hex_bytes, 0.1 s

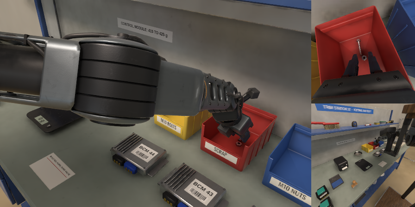R 264 489 604, 47 81 36, 62 -1 -78, 31. Camera 542, 0 53 85, 100 0 0

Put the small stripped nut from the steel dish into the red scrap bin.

83C7FA6DC8008008003E1
